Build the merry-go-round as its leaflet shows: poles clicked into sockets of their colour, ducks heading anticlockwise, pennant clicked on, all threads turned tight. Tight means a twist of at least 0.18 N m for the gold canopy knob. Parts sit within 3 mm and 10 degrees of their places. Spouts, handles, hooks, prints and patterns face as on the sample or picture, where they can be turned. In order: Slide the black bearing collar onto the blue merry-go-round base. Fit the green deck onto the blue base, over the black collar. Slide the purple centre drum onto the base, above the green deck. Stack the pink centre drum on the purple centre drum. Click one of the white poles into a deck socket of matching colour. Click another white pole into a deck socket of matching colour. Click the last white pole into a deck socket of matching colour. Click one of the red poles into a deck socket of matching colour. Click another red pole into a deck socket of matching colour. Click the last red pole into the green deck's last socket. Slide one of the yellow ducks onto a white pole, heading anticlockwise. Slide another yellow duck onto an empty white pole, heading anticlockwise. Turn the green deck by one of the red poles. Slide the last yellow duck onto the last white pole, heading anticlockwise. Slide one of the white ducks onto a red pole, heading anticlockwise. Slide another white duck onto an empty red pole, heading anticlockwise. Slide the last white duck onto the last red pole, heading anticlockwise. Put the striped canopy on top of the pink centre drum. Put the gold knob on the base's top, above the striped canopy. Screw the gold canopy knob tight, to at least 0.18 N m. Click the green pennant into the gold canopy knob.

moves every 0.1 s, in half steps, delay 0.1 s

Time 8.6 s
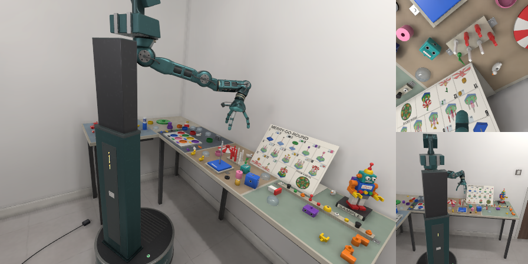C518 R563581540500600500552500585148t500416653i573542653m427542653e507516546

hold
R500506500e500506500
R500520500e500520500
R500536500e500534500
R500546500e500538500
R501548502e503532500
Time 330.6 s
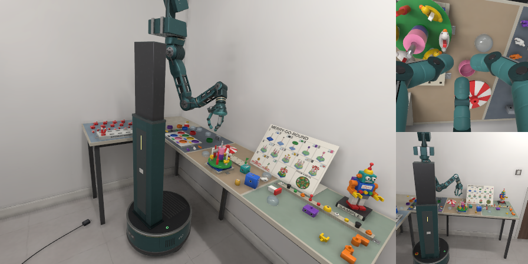C518 R531587539487599508475489596023t500480653i517510652m483510653e486562580

R476490598502464501500
R479492592503466500500
R481492584503468500500
R485494566502476501500
R490496542502484501500
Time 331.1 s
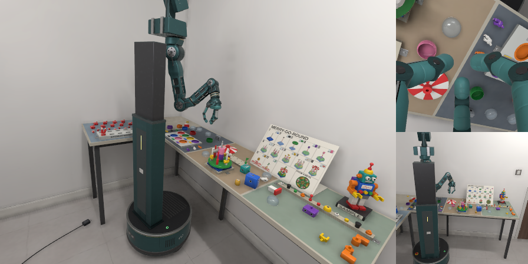C518 R525584564485599503445489583023t500480653i517510652m483510653e474566591

R496498520
hold
hold
hold
B498500499
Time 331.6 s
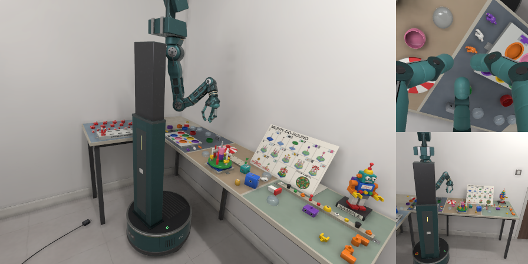C518 R523583570484599503439488579023t500480653i517510652m483510653e472567593

B492500495
B484500490
B475500484
B466501479
B458501474
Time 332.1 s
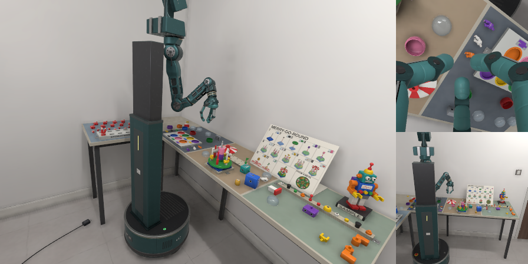C518 R518584562484599503442488581023t500480653i517510652m483510653e466567584

B452501472
R497500498 B446501468
B441502464
B437502461
B434503460
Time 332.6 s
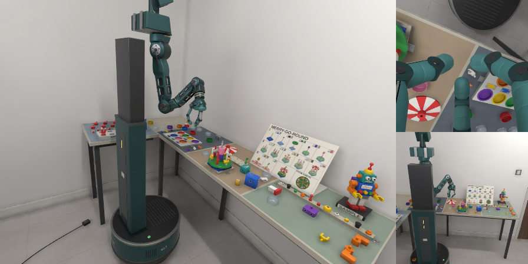C518 R494584533485599505453488587023t500480653i517510652m483510653e444567561

B431503459
B430503459
B431503459
B432503459
B434503461
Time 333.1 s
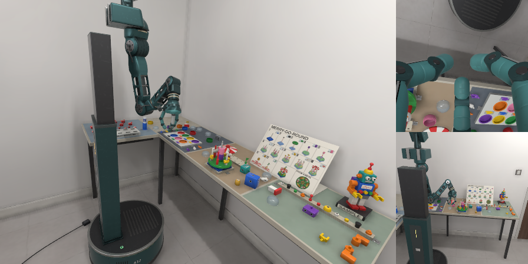C518 R461584503486599508466488593023t500480653i517510652m483510653e419567540

B438502464
B442502467
B447502469
B453502472
B461501477
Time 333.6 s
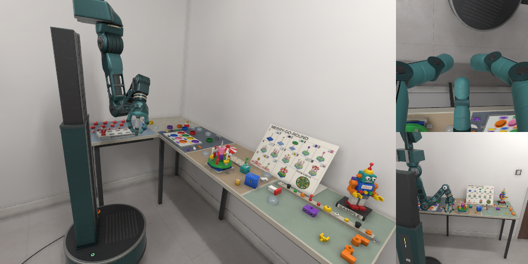C518 R425583479487599509479488597023t500480653i517510652m483510653e389567522

B469501482
R505500503 B477501486
B485501492
B494500497
B502500495
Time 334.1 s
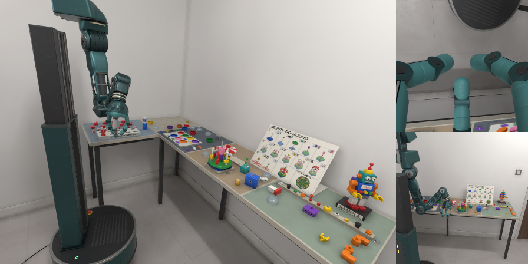C518 R407583469488599510485488598023t500480653i517510652m483510653e374567514

B511500487
B519500476
B526500465
B533499456
B540498448
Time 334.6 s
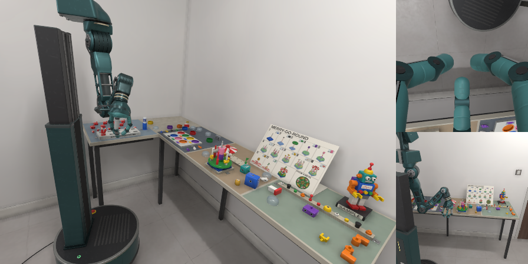C518 R412583468488599511490488599023t500480653i517510652m483510653e381567515

B547498442
B552497437
B557496430
R502502498 B562495425
B565495423
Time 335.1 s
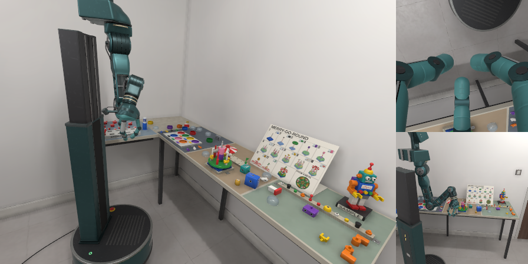C518 R426583459491599513515488598023t500480653i517510652m483510653e411567511

R502502498500500500500 B567495422
R500500498 B569494420
B570494418
B569494420
B568494422
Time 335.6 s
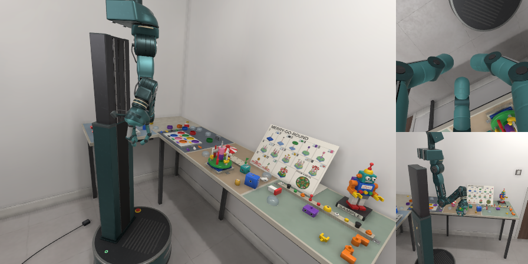C518 R440583445495599515541488590023t500480653i517510652m483510653e437567501

B567494424
B564495429
B559495434
B555496438
R497500500 B550496444
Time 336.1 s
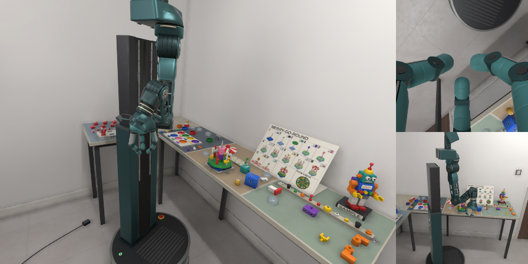C518 R451583426500599516565488575023t500480653i517510652m483510653e463567481

B543497452
B537497459
B530498468
B523498477
B514499486
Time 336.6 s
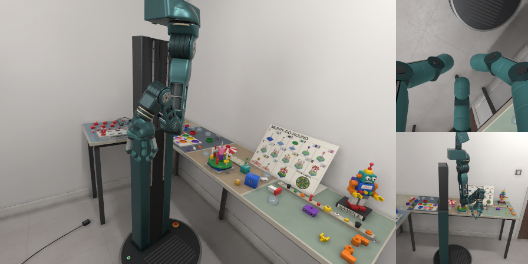C518 R455584412503599516579488561023t500480653i517510652m483510653e478567463

R499498504 B507499494
hold
hold
R499500502
hold
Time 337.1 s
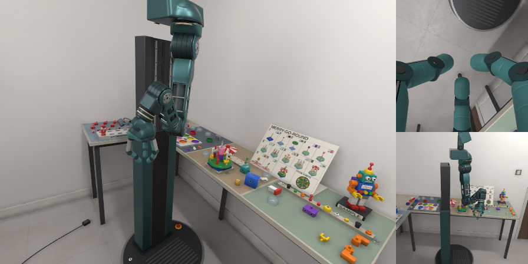C518 R455583411503599515579488560023t500480653i517510652m483510653e479567462

hold
hold
hold
hold
B500500500
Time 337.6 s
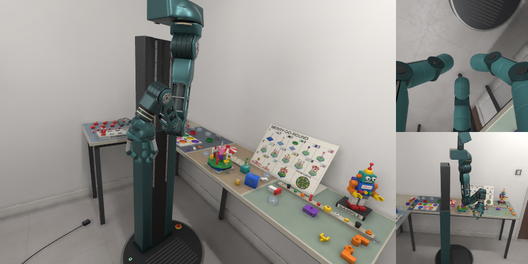C518 R455584411503599515580488559023t500480653i517510652m483510653e479567462

R500508500e500508500
R500520500e500520500
R500532500e500532500
R500540500e502540501
R500550500e501542506
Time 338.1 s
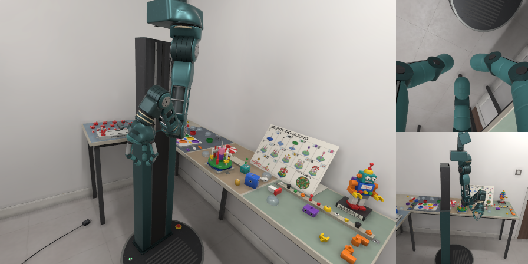C518 R455589411503599515580488559023t500480653i517510652m483510653e479573462

R500550500e501542506
R500542500e502542501
R500542500e500542500
R501542498e500542500
R500540500e500542500
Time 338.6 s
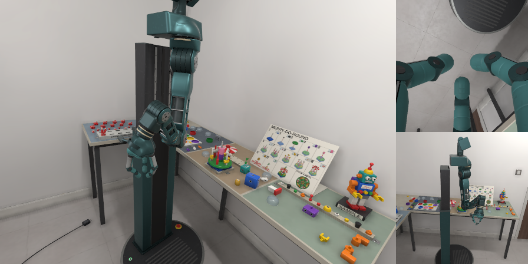C518 R455601411503599515580488559023t500480653i517510652m483510653e479582463

R500538500e498540499
R500540500e500540500
R500540500e500540500
R500540500e500540500
R500538500e500540500
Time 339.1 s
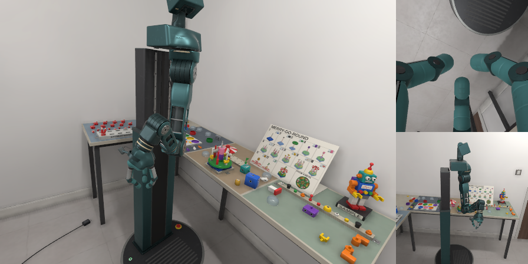C518 R455612411503599515580488559023t500480653i517510652m483510653e479593463

R500540500e500540500
R500538500e500540497
R500538500e500540497
R500536500e500540497
R500530500e498540493
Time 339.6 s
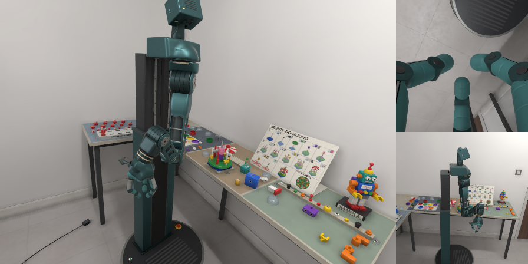C518 R455623411503599515580488559023t500480653i517510652m483510653e479604463

R500520500e498530493
hold
hold
hold
hold
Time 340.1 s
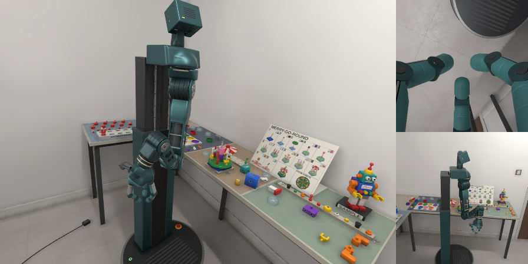C518 R455627411503599515580488559023t500480653i517510652m483510653e479610462

Rt500502500i503502500m497502500
Rt500507498i503502499m497502499
Rt500512494
Rt500512493i503502499m497502499
Rt500512493i504502500m496502500
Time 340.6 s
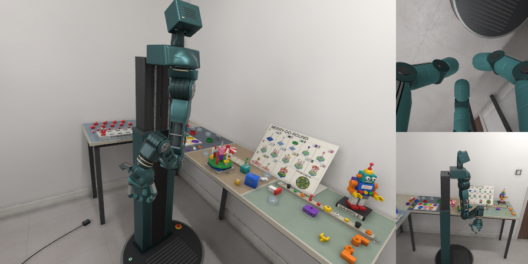C518 R455627411503599515580488559021t500489649i520511652m480511652e479610462

Rt500511492i505503500m496503500
Rt500511492i505503501m495503501
Rt500510492i505503501m495503501
Rt500510491i505503501m495503501
Rt500509491i505503500m495503500
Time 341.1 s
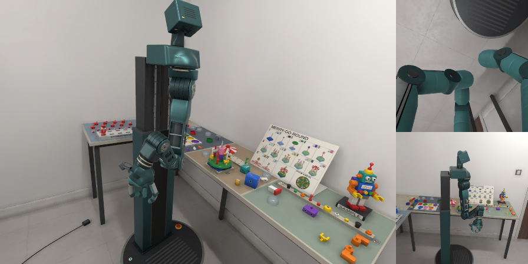C518 R455627411503599515580488559028t500506637i526515652m474515652e479610462

Rt500509490i505503500m495503500
Rt500507493i505503500m495503500
Rt500507493i505503500m495503500
R503500497t500508492i506503500m494503500
R509498479495502496500t500508491
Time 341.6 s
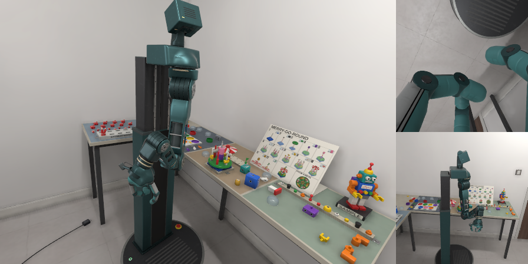C518 R455627411503599515580488559050t500520623i534520652m466520653e479610462

R522494455490504494500t500507491
R541492432485508490500t500505493
R558492418483510486500t500503495
R571488411481510482500t500502496
R581486412481512479500t500501496
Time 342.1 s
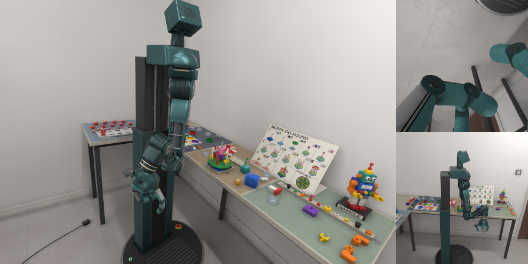C518 R466625395512599504582488556059t500528613i537521652m463521653e479609454

R588482417482514477500
R592480423482514477500t500501496
R597480430484512476500
R601478435485512474500
R604476444488514474500
